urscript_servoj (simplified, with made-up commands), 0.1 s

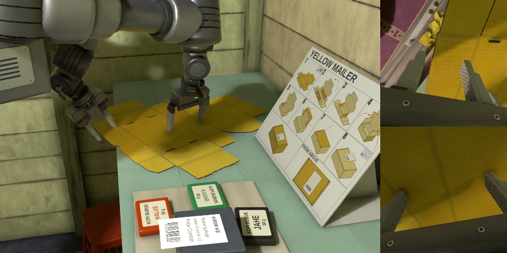R joints 79 0 -109 58 -55 8 61, 585 3 22, 0 26 -97, -100 1 0, 110. L joints 84 -12 -140 127 -77 -50 147, 363 110 24, 44 0 -90, 90 -1 44, 49. Torso joints 762. Base. Camera -113 -911 571, 55 71 -44, 78 -62 -1
right: servoj([1.3743, 0.0083, -1.9093, 1.0129, -0.9539, 0.1364, 1.0662])
right: rq_move(1)
left: servoj([1.4720, -0.2036, -2.4438, 2.2235, -1.3390, -0.8693, 2.5634])
left: rq_move(140)
set_torso([0.762])
set_base([0.000, 0.000, 0.0000])

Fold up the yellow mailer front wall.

right: servoj([1.3513, -0.0023, -1.9192, 0.9806, -0.9383, 0.1368, 1.0485])
left: servoj([1.4487, -0.1698, -2.4414, 2.1790, -1.3016, -0.8853, 2.4784])
set_base([0.000, 0.000, -0.0001])
